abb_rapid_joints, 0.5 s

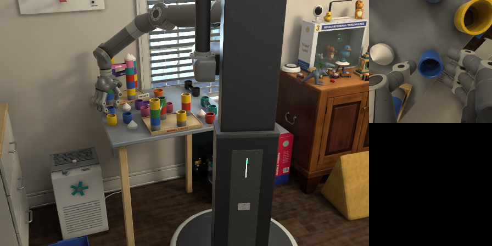R joints -48 89 22 39 -45 65 -92, 474 597 772, 0 0 -100, -75 66 0, 53, tips 0 -39 176, 30 37 178, 0 37 179, -30 37 178. Torso joints 893. Base. Camera -1356 247 1526, 91 -2 -42, -2 -100 -1
MoveAbsJ [-47.6,89.5,22.3,38.9,-45.3,64.7,-91.7], vmax, fine, tool0;
g_MoveTo 52.6;
Set_thumb [0.0,-38.9,175.9];
Set_index [30.3,37.2,178.0];
Set_middle [0.0,37.0,178.5];
Set_ring [-30.3,37.2,178.1];
Set_torso [892.8];
Set_base [0.0,0.0,0.0];

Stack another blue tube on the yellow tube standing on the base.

MoveAbsJ [-47.7,89.9,22.3,38.4,-45.3,64.5,-91.8], vmax, fine, tool0;
g_MoveTo 27.6;
Set_thumb [0.0,-25.8,173.4];
Set_index [30.3,28.1,177.0];
Set_middle [0.0,26.9,176.6];
Set_ring [-30.3,28.1,177.0];
